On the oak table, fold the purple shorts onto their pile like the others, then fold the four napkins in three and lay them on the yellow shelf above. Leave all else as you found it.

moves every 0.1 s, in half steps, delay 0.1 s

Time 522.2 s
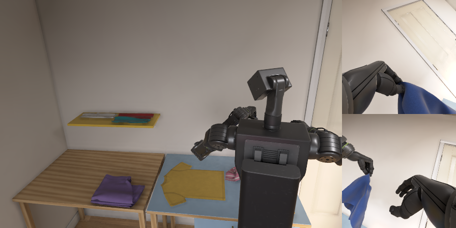C521 R662653564461561569513430570031t513518604i518561605m503561606r489561602l477563592e724648460 L623646600543577547456564437000t512469606i516458605m505458607r490462603l477460592e536677560

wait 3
L496498496500504500500
L493500491500510500500
L489502489500518500500
L485502486500524500500
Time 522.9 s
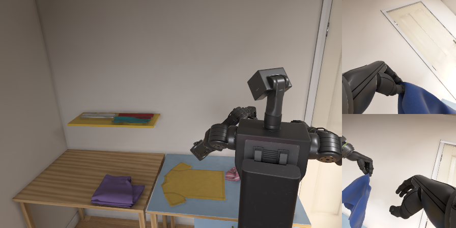C521 R662653565461561569513430570031t513518604i518561605m503561606r489561602l477563592e724648460 L623646600545577545453564438000t512469606i516458605m505458607r490462603l477460592e535677560

L483502484500528502500
L483504484500530502500
L485504484498530502500
L485504484498530502500
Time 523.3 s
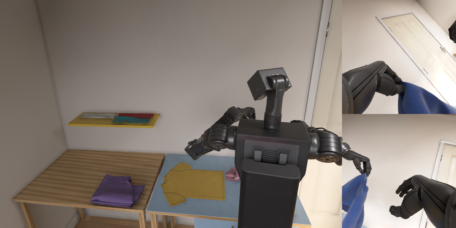C521 R661653564461561569513430570031t513518604i518561605m503561606r489561602l477563592e724648460 L621647597551578538443563447000t512469606i516458605m505458607r490462603l477460592e527675559

L488504483498530502500
L486504483500530502500
L485504484500530502500
L485502484500530502500
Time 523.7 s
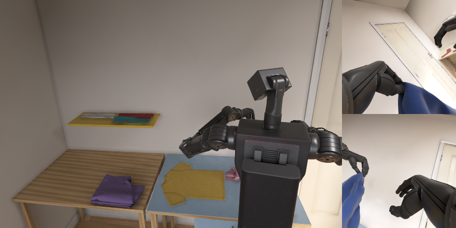C521 R661653565461561569513430570031t513518604i518561605m503561606r489561602l477563592e724648460 L619648594555579527433562458000t512469606i516458605m505458607r490462603l477460592e520671558

L487502485498530502500
L487502485498530502500
L487504485498530502500
L487504485498530502500
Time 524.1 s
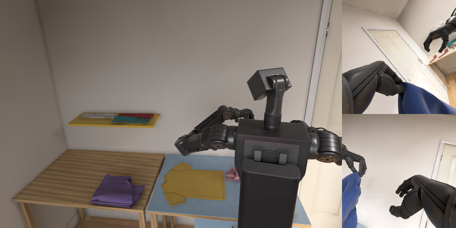C521 R661653565461561569513430570031t513518604i518561605m503561606r489561602l477563592e724648460 L617649591558580516426560471000t512469606i516458605m505458607r490462603l477460592e514666557

L488502483500530502500
L488502483500530502500
L486500483500530500500
L487502485498530500500
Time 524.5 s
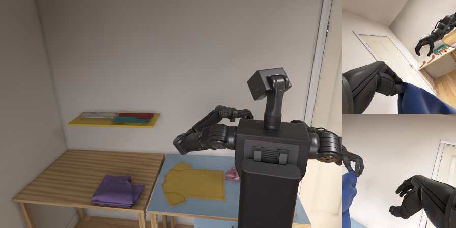C521 R661653565461561569513430570031t513518604i518561605m503561606r489561602l477563592e724648460 L615650588559580505421559484000t512469606i516458605m505458607r490462603l477460592e511664557

L487502485498530502500
L490502483500530502500
L488502483500530502500
L488502483500530502500
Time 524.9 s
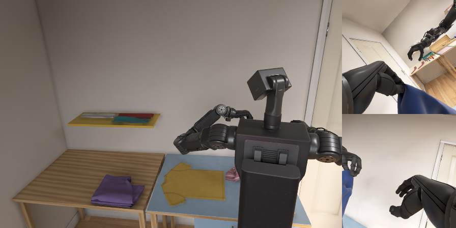C521 R661653565462561569513430570031t513518604i518561605m503561606r489561602l477563592e724648460 L613650586559581494419559499000t512469606i516458605m505458607r490462603l477460592e512664558

L488502483500530502500
L490502483500530504500
L489504485498528504500
L489502485498528502500
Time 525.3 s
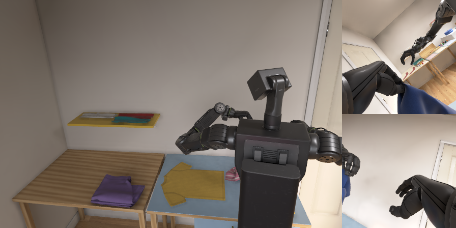C521 R661653565462561569513430570031t513518604i518561605m503561606r489561602l477563592e724648460 L611651583555582483419557514000t512469606i516458605m505458607r490462603l477460592e515665559

L489502487500524502500e511492511
L491500487500520502500e505488511
L495500491e501488508
hold
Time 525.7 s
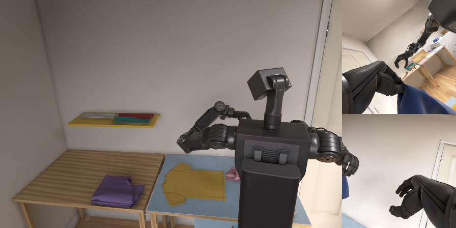C521 R661653565462561569513430570031t513518604i518561605m503561606r489561602l477563592e724648460 L609651581552582476421556524000t511469606i516458605m505458607r490462603l477460592e517664561

hold
hold
hold
hold
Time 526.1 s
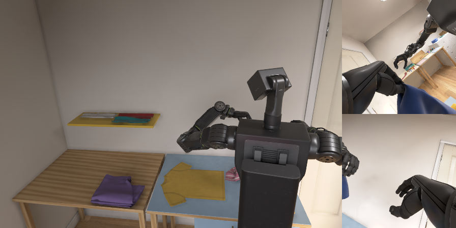C521 R661653565462561569513430570031t513518604i518561605m503561606r489561602l477563592e724648460 L609652580551582475421556525000t511469606i516458605m505458607r490462603l477460592e517664561

L500500498
hold
hold
hold
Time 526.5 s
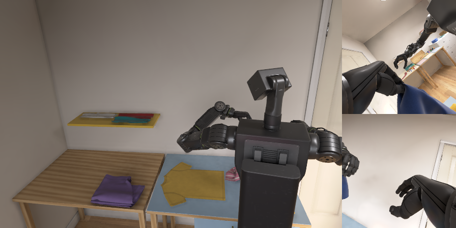C521 R661653565462561569513430570031t513518604i518561605m503561606r489561602l477563592e724648460 L609652580551582475421556525000t511469606i516458605m505458607r490462603l477460592e517664561

hold
hold
hold
hold
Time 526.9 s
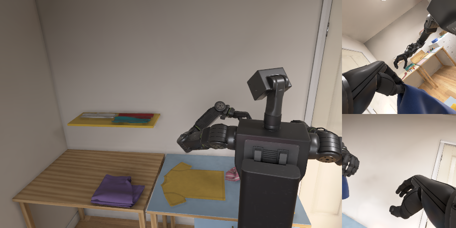C521 R661653565462561569513430570031t513518604i518561605m503561606r489561602l477563592e724648460 L610652580551582475421556525000t511469606i516458605m505458607r490462603l477460592e517664561

hold
hold
hold
hold
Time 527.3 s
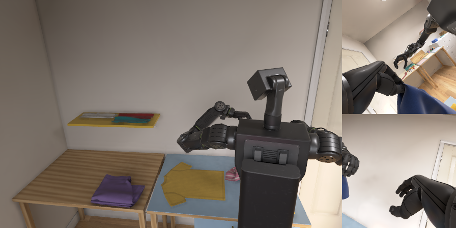C521 R661653565462561569513430570031t513518604i518561605m503561606r489561602l477563592e724648460 L610652580551582475421556525000t511469606i516458605m505458607r490462603l477460592e517664561

hold
hold
hold
hold
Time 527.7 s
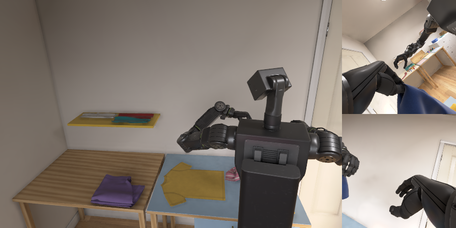C521 R661653565462561569513430570031t513518604i518561605m503561606r489561602l477563592e724648460 L610652580551582475421556525000t511469606i516458605m505458607r490462603l477460592e517664561

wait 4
R500502500
R507514507494504501500
R516532518486506503500e495522514
R527554531477510506500e490536519
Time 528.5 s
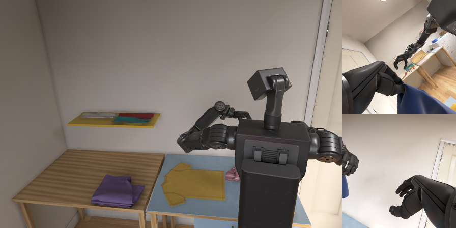C521 R662654565462563568514431571031t513518604i518561605m503561606r489561602l477563592e724649461 L609652580551582475421556525000t511469606i516458605m505458607r490462603l477460592e517664561

R532578537467512509500e483550526
R534604540456512514500e477560530
R527626535448508517500e469572531
R514644525442500522500e461582532
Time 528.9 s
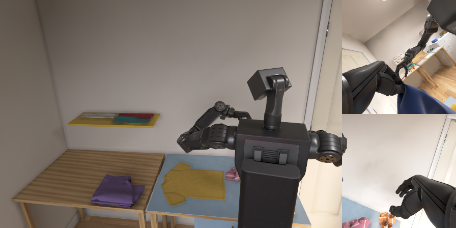C521 R668669572462574556523449583031t513518604i518561605m503561606r489561602l477563592e721656465 L610652580551582475421556525000t511469606i516458605m505458607r490462603l477460592e517664561

R491654511437490532500e450588533
R468652497438480542500e441592530
R441642482443472553500e431592525
R422622472454466562500e422590520
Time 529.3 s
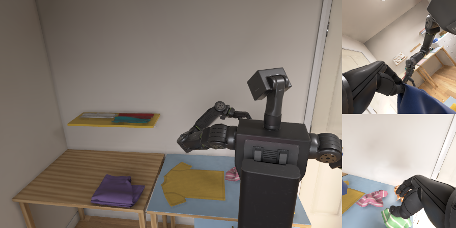C521 R666697573443579523522488597031t513518604i518561605m503561606r489561602l477563592e713671470 L610652580551582475421556525000t511469606i516458605m505458607r490462603l477460592e517664561

R411594467467464571500e416586516
R409566467480466578500e412578511
R416540472494474582500
R430520477504484579500
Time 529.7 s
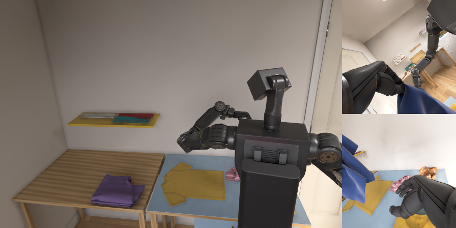C521 R649712567413549494500513599031t513518604i518561605m503561606r489561602l477563592e699687472 L609652580551582475421556525000t511469606i516458605m505458607r490462603l477460592e517664561

R447508483511494573500e424548500
R463502488514502564500e434536499
R477500492515506552500e448526499
R486498495512508537500
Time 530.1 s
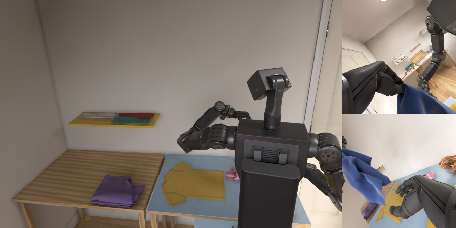C521 R640713565401508491492505600031t513518604i518561605m503561606r489561602l477563592e685696472 L609652580551582475421556525000t511469606i516458605m505458607r490462603l477460592e517664561

R492498495508506523500
hold
hold
hold
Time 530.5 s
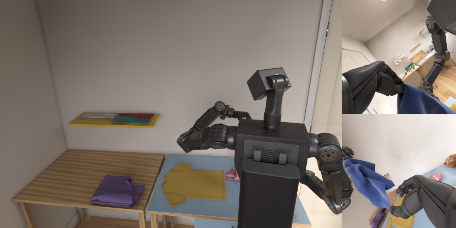C521 R639712564400495495495500600031t513518604i518561605m503561606r489561602l477563592e679698471 L609652580551582475421556525000t511469606i516458605m505458607r490462603l477460592e517664561

hold
hold
R502500498
hold
R502498498
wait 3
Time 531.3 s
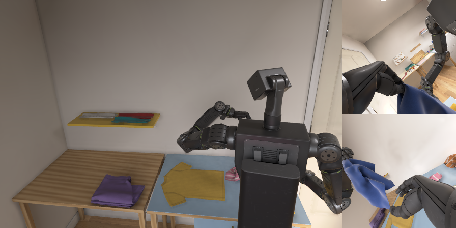C521 R639712564400495495495500600031t513518604i518561605m503561606r489561602l477563592e679698471 L609652580551582475421556525000t511469606i516458605m505458607r490462603l477460592e517664561

R494500501500498500500
R483502506500496500500
R473504511500492502500
R462504514500490502500
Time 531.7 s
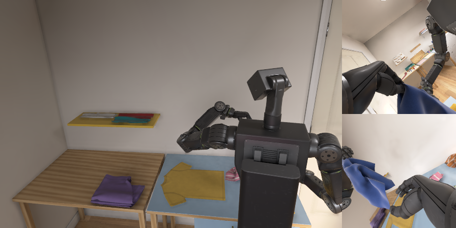C521 R637712565400495493493500600031t513518604i518561605m503561606r489561602l477563592e679699472 L609652580551582475421556525000t511469606i516458605m505458607r490462603l477460592e517664561

R460502514500490502500
R459502512500490502500
R459502510500490502500
R459500508500490502500
